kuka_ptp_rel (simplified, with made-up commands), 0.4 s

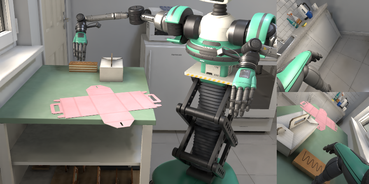R joints 80 106 -86 55 140 -85 -98, 250 -702 90, 1 0 -100, 75 67 1, 96, tips 15 -12 123, 21 106 124, 4 106 125, -13 107 122, -28 104 102. L joints 53 73 -43 136 49 -86 66, 442 241 105, -1 0 -100, -98 -18 0, 96, tips 15 13 123, 21 -106 124, 4 -106 125, -13 -107 122, -28 -104 102. Torso joints 228. Base. Camera 1428 485 506, -78 -52 -36, -57 82 4

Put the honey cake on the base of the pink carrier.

R: PTP_REL {A1 0.30, A2 -1.26, A3 -5.61, A4 -0.82, A5 3.33, A6 3.11, A7 -3.19}
R: GRIP(87.8)
R: SET_thumb({thumb_x 0.1, thumb_y 9.9, thumb_z 1.0})
R: SET_index({index_x 0.0, index_y -10.0, index_z 1.0})
R: SET_middle({middle_x 0.0, middle_y -10.0, middle_z 0.0})
R: SET_ring({ring_x 0.0, ring_y -10.0, ring_z 0.0})
R: SET_little({little_x 0.0, little_y -7.0, little_z 4.0})
